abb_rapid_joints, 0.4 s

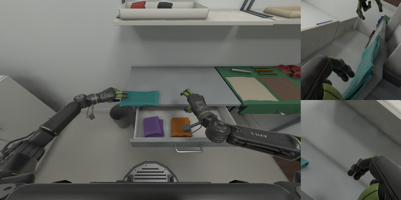R joints 45 69 -78 139 -24 -60 92, 445 -188 851, 64 12 -76, 75 13 65, 72, tips 15 3 124, 24 90 125, 7 90 125, -10 40 66, -21 39 59. L joints 31 47 -39 78 139 -50 -114, 540 190 777, 51 -55 -66, 0 77 -64, 64, tips 15 -7 124, 24 -86 125, 7 -86 125, -10 -40 66, -21 -39 59. Torso joints 315. Base. Head 0 50. Camera 98 0 1279, 64 0 -76, 0 -100 0
T_ROB_R: MoveAbsJ [44.8,69.0,-78.4,139.5,-24.1,-59.9,92.3], vmax, fine, tool0;
T_ROB_R: g_MoveTo 71.9;
T_ROB_R: Set_thumb [15.0,3.4,124.3];
T_ROB_R: Set_index [23.9,90.1,125.2];
T_ROB_R: Set_middle [6.8,90.4,124.9];
T_ROB_R: Set_ring [-9.9,40.1,66.0];
T_ROB_R: Set_little [-21.1,39.4,59.3];
T_ROB_L: MoveAbsJ [31.2,47.2,-38.6,78.2,139.1,-50.0,-114.2], vmax, fine, tool0;
T_ROB_L: g_MoveTo 63.6;
T_ROB_L: Set_thumb [14.9,-7.4,124.2];
T_ROB_L: Set_index [23.7,-85.7,125.1];
T_ROB_L: Set_middle [6.7,-86.2,124.8];
T_ROB_L: Set_ring [-9.8,-40.2,65.8];
T_ROB_L: Set_little [-21.2,-39.3,59.3];
Set_torso [314.8];
Set_base [0.0,0.0,0.0];
Set_head [0.0,49.9];

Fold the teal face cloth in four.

T_ROB_R: g_MoveTo 72.6;
T_ROB_R: Set_thumb [15.1,2.9,124.3];
T_ROB_R: Set_index [23.8,90.8,125.2];
T_ROB_R: Set_middle [6.7,90.6,124.9];
T_ROB_R: Set_ring [-9.9,40.6,65.6];
T_ROB_R: Set_little [-21.6,39.3,59.5];
T_ROB_L: MoveAbsJ [31.0,46.3,-39.1,79.2,138.0,-48.4,-113.5], vmax, fine, tool0;
T_ROB_L: g_MoveTo 64.4;
T_ROB_L: Set_thumb [15.1,-7.7,124.2];
T_ROB_L: Set_index [23.7,-86.0,125.1];
T_ROB_L: Set_middle [6.6,-85.6,124.9];
T_ROB_L: Set_ring [-9.9,-40.3,65.4];
T_ROB_L: Set_little [-20.9,-39.4,59.3];
Set_base [0.0,-0.3,0.0];
